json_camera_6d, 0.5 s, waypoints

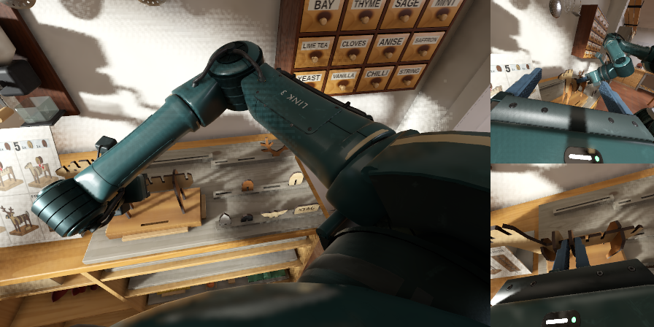R -258 45 484, -13 -6 99, 98 -12 12, 12. L -490 70 305, 69 -57 45, 72 47 -50, 110. Base. Head -40 44. Camera 540, 0 -72 -69
{"right": {"position": [-0.258, 0.045, 0.484], "rotation": [-0.114, -0.990, -0.078, 0.985, -0.123, 0.121], "gripper": 0.012}, "left": {"position": [-0.490, 0.070, 0.305], "rotation": [-0.075, -0.671, -0.737, 0.724, 0.472, -0.503], "gripper": 0.110}, "base": [0.000, 0.000, 0.000], "head": [-0.694, 0.761]}

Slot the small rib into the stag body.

{"right": {"position": [-0.257, 0.040, 0.474], "rotation": [-0.111, -0.991, -0.072, 0.986, -0.119, 0.116], "gripper": 0.013}, "left": {"position": [-0.490, 0.070, 0.305], "rotation": [-0.065, -0.676, -0.734, 0.732, 0.468, -0.496], "gripper": 0.110}, "base": [0.000, 0.000, 0.000], "head": [-0.693, 0.761]}
